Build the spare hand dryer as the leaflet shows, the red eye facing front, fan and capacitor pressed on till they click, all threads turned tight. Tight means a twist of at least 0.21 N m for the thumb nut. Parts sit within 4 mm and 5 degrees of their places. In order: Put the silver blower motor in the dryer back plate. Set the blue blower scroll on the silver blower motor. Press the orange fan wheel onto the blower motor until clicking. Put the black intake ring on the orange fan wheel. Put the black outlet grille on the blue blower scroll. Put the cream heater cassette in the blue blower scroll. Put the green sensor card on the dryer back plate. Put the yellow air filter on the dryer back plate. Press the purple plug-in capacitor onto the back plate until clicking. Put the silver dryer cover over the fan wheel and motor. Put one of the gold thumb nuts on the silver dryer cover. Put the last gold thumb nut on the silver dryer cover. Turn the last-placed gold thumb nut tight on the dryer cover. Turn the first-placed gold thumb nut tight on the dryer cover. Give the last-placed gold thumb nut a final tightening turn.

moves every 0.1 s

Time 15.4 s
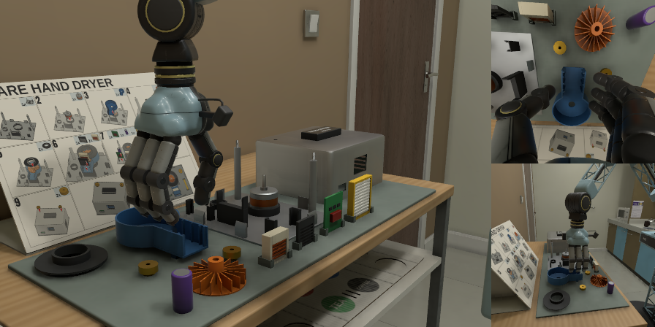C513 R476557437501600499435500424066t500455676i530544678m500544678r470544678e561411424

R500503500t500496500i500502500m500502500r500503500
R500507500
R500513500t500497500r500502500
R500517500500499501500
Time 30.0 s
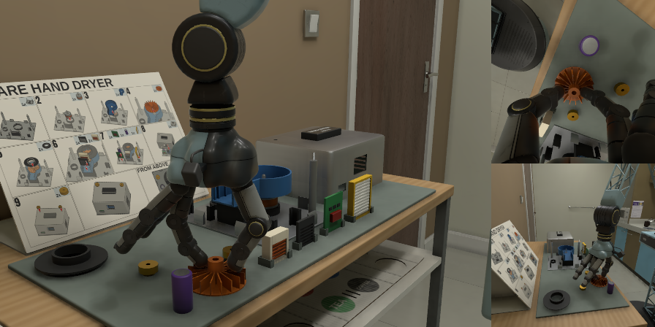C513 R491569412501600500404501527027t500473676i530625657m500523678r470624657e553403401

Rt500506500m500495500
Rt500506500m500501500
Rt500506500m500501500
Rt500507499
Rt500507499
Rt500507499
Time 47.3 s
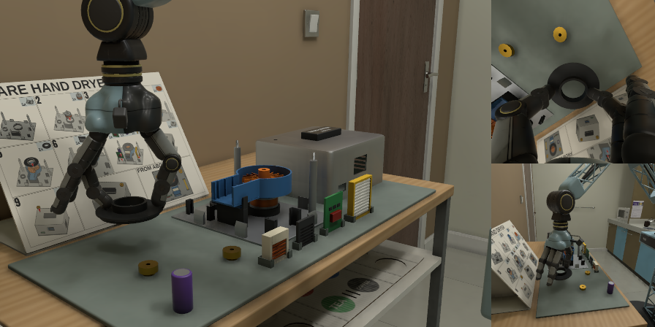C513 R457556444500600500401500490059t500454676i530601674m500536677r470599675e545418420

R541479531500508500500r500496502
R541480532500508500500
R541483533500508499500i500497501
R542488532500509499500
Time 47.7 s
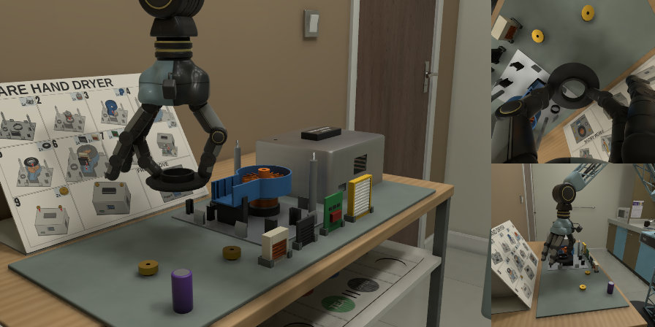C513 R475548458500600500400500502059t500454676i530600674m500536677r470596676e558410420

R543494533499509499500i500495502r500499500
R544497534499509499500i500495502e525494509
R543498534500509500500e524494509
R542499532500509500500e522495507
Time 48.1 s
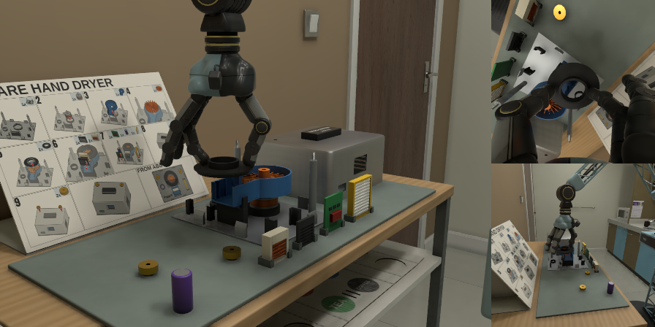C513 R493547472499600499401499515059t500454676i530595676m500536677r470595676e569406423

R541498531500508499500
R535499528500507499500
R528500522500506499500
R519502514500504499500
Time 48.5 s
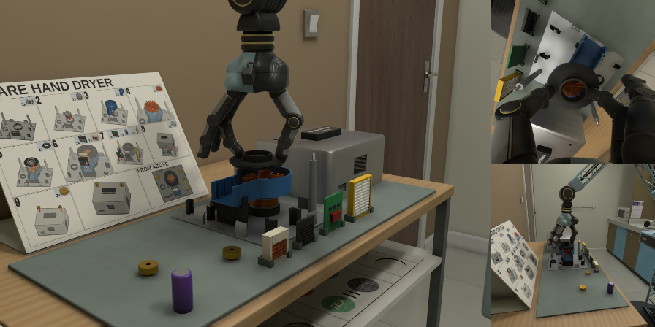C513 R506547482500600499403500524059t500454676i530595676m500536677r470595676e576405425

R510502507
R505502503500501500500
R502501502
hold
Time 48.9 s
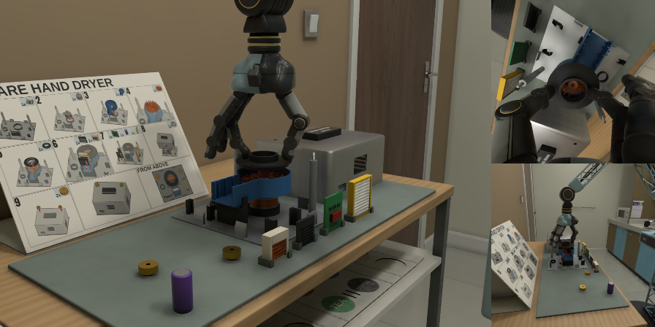C513 R509547484500600499404500526059t500454676i530595676m500536677r470595676e578405426

R500500500
hold
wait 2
R500502500501500500500
R501505499501501500500
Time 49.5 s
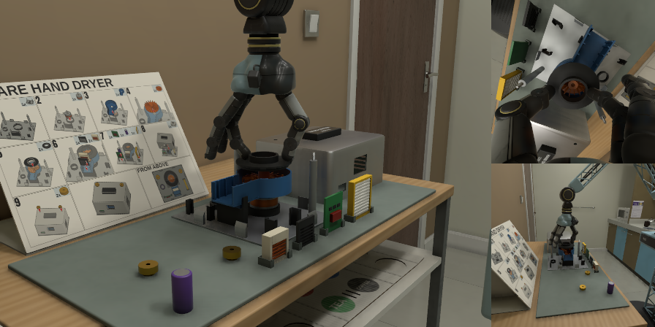C513 R509548484500600500404500526059t500454676i530595676m500536677r470595676e577405425

R501507499
R501508500
R500507500500500501500
R500505500
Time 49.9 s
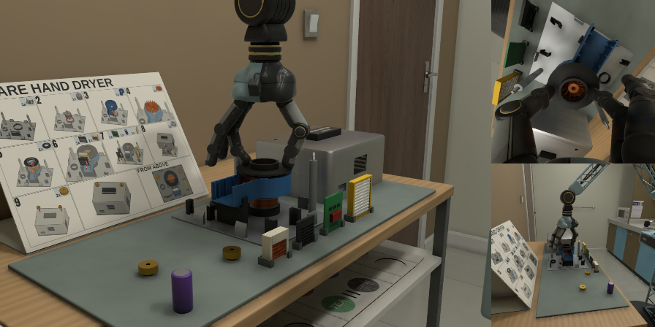C513 R509551483499600500404500527059t500454676i530595676m500536677r470595676e577406426

R500504500
R500504500
R500503500
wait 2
Rt500506499m500491498
Rt500501500m500499500
Rt500499500m500501500
Rt500499500
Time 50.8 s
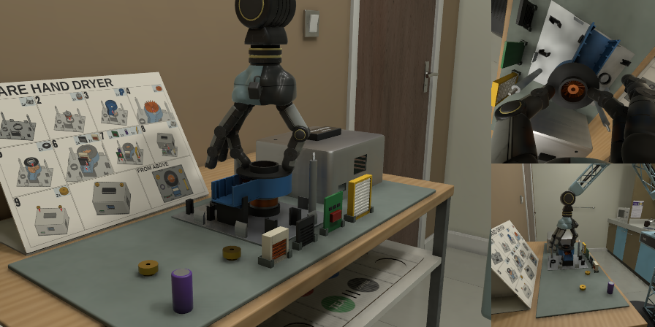C513 R509553484499600500404499527060t500454676i530595676m500537677r470595676e576406427

R500499500t500498500m500501500
R501495500
R500488500t500499500m500501500
R500479500t500501500
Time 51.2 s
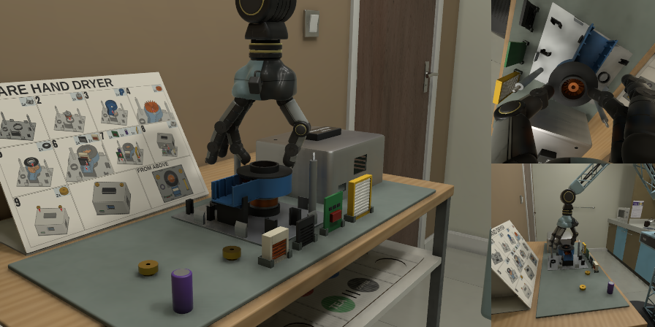C513 R509549484499600500404499527062t500452676i530595676m500538677r470595676e577405426

R500473500i500513493m500504500r500514493
R500472500t500502500i500517491m500504501r500517491
R500476500t500503500i500517490m500504501r500517490
R500484499t500502500i500515489r500516489
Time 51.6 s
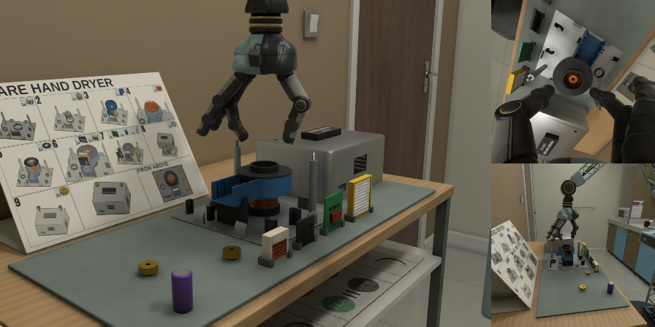C513 R509538484499600500404499527064t500454676i530612667m500542678r470612667e580401421

R500492500i500513490r500513490
R500497500r500509492
Ri500506496
Ri500503498r500505496
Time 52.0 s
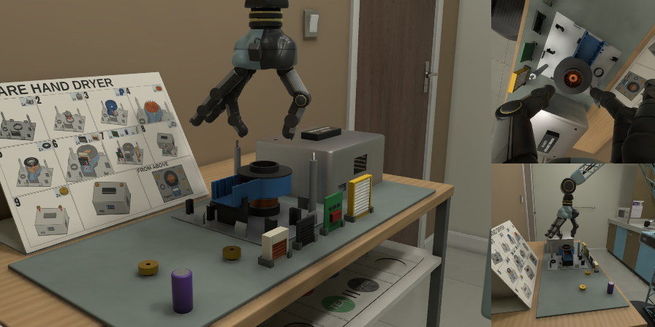C513 R509537484499600500404499527064t500455676i530624657m500542678r470619662e581401420

Rr500505496
Rt500498501i500498501m500503501r500503497
Rt500487504i500490508m500514503r500493505
Rt500469504i500479514m500528503r500480513
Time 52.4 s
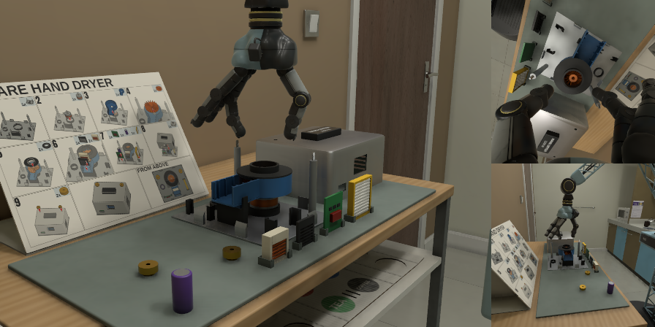C513 R509537484499600500404499527080t500447678i530619662m500551681r470618662e581401420

Rt500459500i500472517m500540500r500473517
Rt500469498i500476514m500530498r500476514
Rm500520496r500485507
Rt500490497r500493503
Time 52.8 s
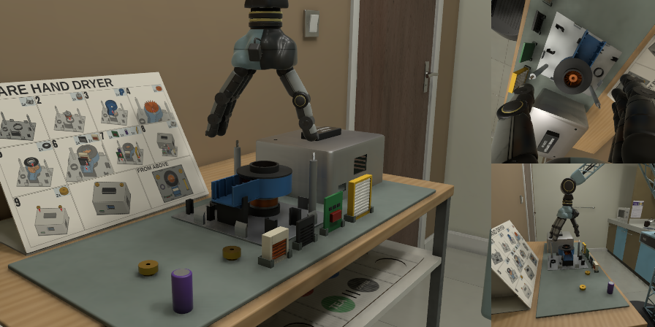C513 R509537484499600500404499527150t500413678i530593677m500586680r470593677e581401420

Ri500497501
Rt500496498i500499500
R500500499t500502499i500496500m500497500r500496500
R501500498500501500500t500506500i500493500m500493500r500493500
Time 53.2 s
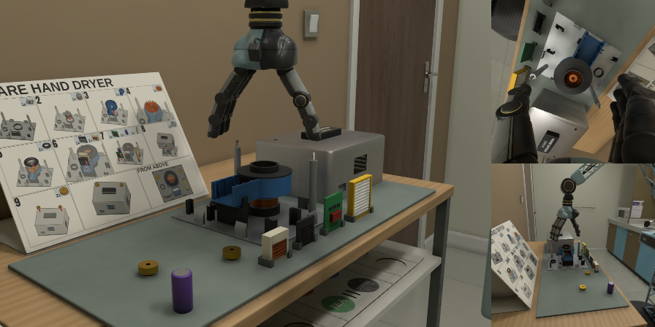C513 R509537483499600500404499527152t500410676i530588679m500587678r470588678e581401420

R502501495501502500500t500509500i500491500m500490500r500491500
R504502491501503501500t500510499i500490499m500490499r500490499
R506503487500504501500t500509499i500490499m500490499r500490499
R507504485500505501500t500508500i500490500m500490500r500490500
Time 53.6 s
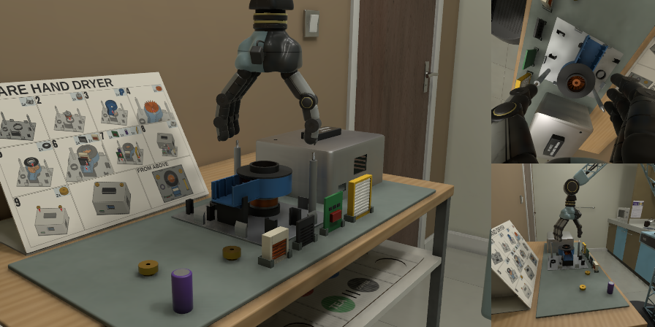C513 R511538479498600501405498532129t500422676i530574678m500574678r470574678e581399417

R507505483500505501500t500507500i500490500m500490500r500490500
R507505483501505501500t500507500i500489500m500489500r500489500
R507505485501505501500t500507499i500489500m500489500r500489500
R506505488500504501500t500507499i500489500m500489500r500489500
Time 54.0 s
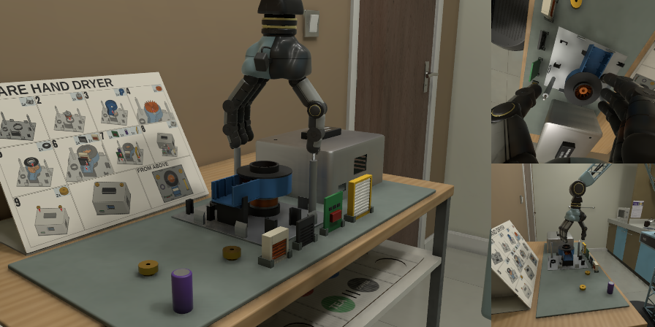C513 R514540472497600502408496539108t500430676i530561678m500561678r470562678e582396413

R505505488500504501500t500508499i500489500m500489500r500489500
R506506487500504501500t500509500i500489500m500489500r500488500
R507507484500505501500t500510500i500489500m500488500r500488500
R508509482501506502500t500510500i500488500m500488500r500488500
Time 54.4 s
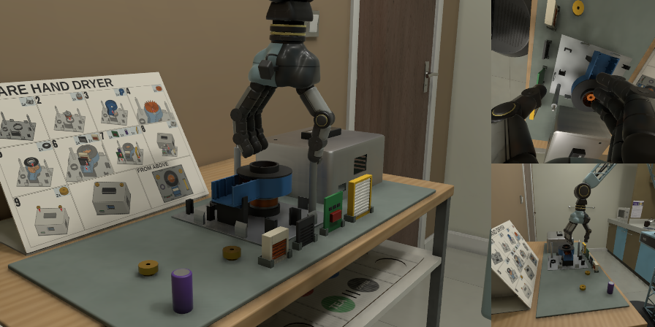C513 R517543466495600503411495546085t500439676i530548678m500547678r470547678e583394410

R508509481501506502500t500511500i500488500m500488500r500489500
R508509482500506501500t500510500i500488500m500489500r500489500
R507508485500505501500t500510500i500488500m500489500r500489500
R505507488500504501500t500511500i500488500m500488500r500488500
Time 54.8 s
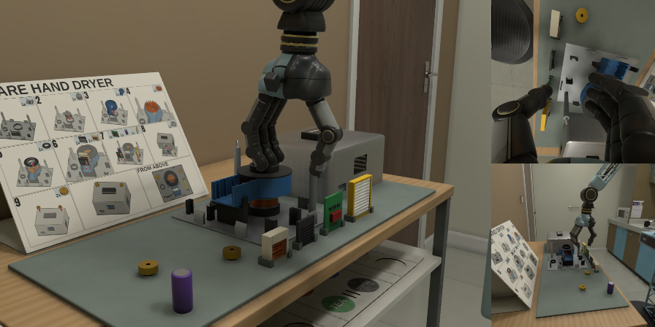C513 R520547459494600504415492553059t500451676i530534678m500533678r470534678e584393405

R505506488500503501500t500511500i500489500m500488500r500488500
R505507488501504501500t500512500i500489500m500488500r500488500
R506509486501505501500t500512500i500494500m500495500r500495500
R507510483501505501500t500512500i500494500m500495500r500495500
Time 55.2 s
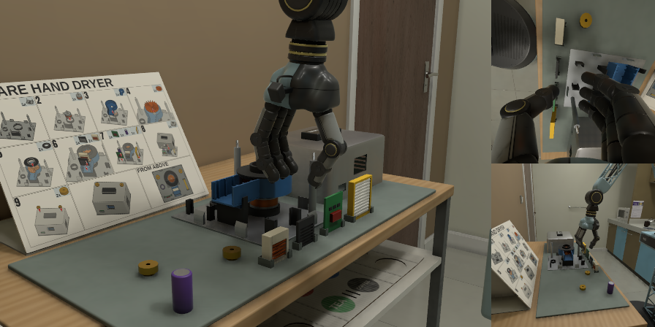C513 R522550453492600506419490558035t500464676i530523678m500522678r470523678e584392403

R508511482500505501500t500512500r500497500
R507512483500505501500t500512500m500498500
R506511486501505501500t500502500i500498500m500498500r500498500
R505509488501504501500t500504498i500497499m500497499r500496499
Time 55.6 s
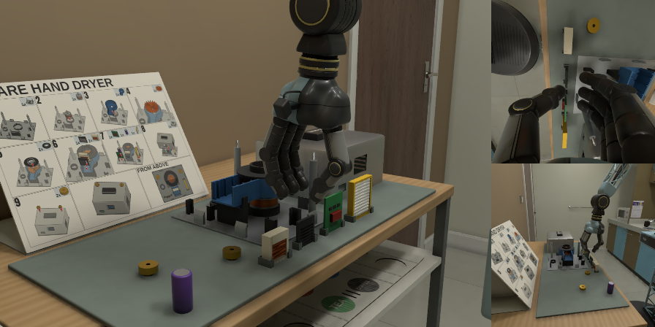C513 R525555447491599508424488564022t500474676i530519678m500519678r470520678e582391400

R504506491t500502500i500500499m500501500r500499500
R502504495500501500500t500502500m500501500
R501502497500501500500t500505499i500499500m500498500r500499500
R501501499t500500501i500501500m500501500r500501500
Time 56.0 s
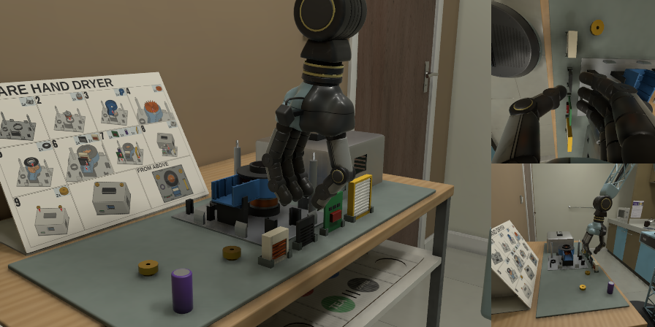C513 R525557444491599508425488565018t500477675i530518677m500518678r470518678e581391400

R501500500t500500501m500501500
Rt500503499i500499500m500499500r500499500
Rt500501500i500501500m500501500r500501500
Rt500501500
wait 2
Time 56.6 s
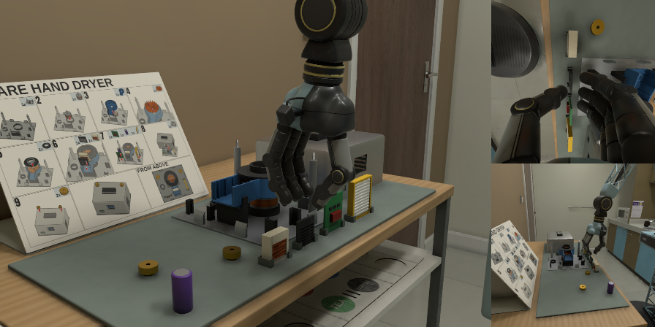C513 R526557445491599508425488565019t500478676i530519677m500520678r470519678e581391400

R500505499
R500511499
R499518500
R499520500
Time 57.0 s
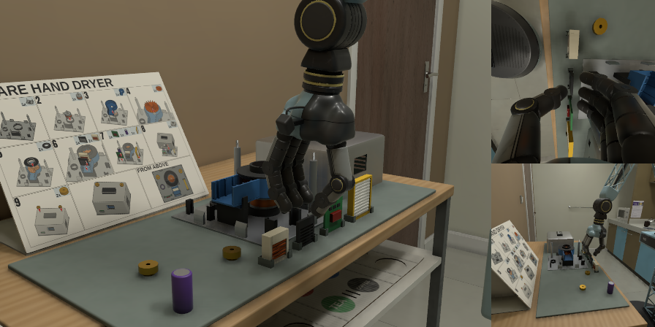C513 R525561444491599508425488565019t500478676i530520677m500520678r470520678e579393402

R500517499500499500500
R501512499
R501506500
hold
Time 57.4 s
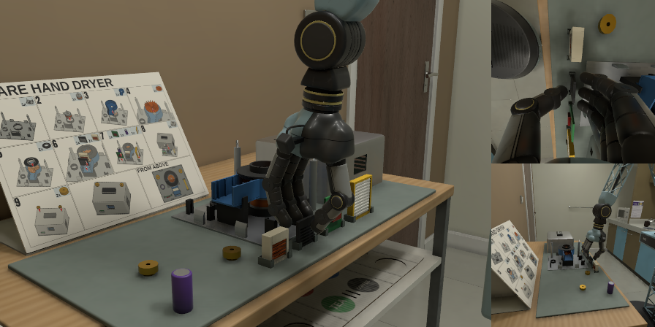C513 R526567444491599508424488564019t500478676i530520677m500520678r470520678e575395406

hold
hold
Rt500503500i500498500m500497500r500497500
Rt500505500i500496500m500496500r500496500
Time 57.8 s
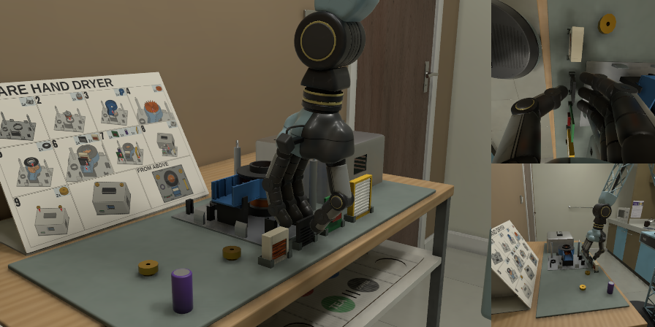C513 R525567444491599508424488564017t500479676i530519677m500519678r470518678e575395406

Rm500496500r500496500
Rt500505500i500496500m500496500r500495500
Rt500505500i500496500m500496500r500495500
Rt500505500m500496500r500495500
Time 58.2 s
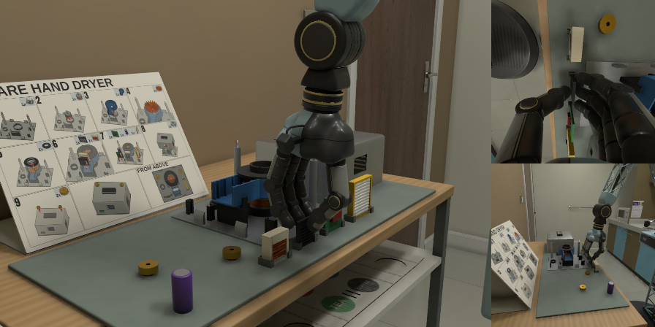C513 R525567444491599508424488564007t500484676i530515678m500514678r470513678e575395406

Rt500505500i500496500m500496500r500495500
Rt500505500i500496500m500495500r500495500
Rt500499500m500501500r500496500
Rt500499500i500496501m500501500
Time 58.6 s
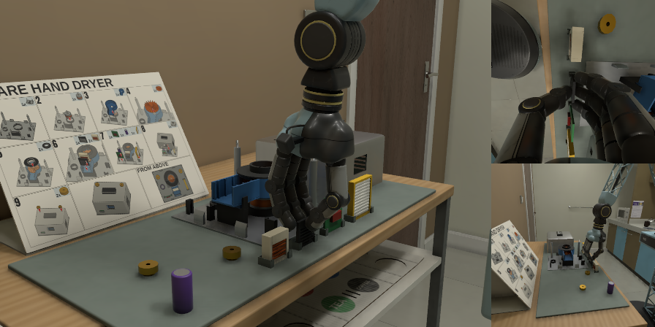C513 R525567444491599508424488564002t500487676i530511678m500512679r470509678e575395406

Rt500502499i500501500m500498499r500499499
Rt500508497i500499499m500495499r500498499
Rt500513495i500496498m500492498r500495498
Rt500516493i500493497m500491497r500493497
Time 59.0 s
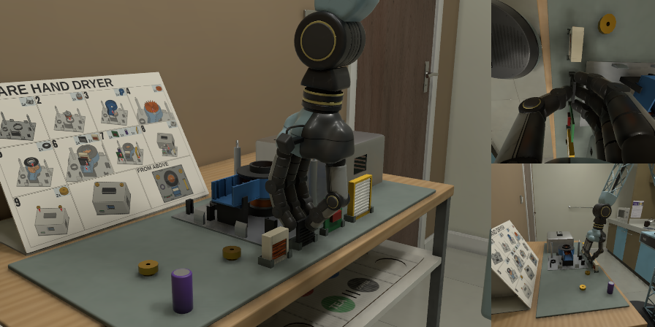C513 R525567444491599508424488564000t500489676i530510678m500512679r470507678e575395406

R500497500
R500493500m500490496
R498487501500502500500t500513494
R495481502500506500500
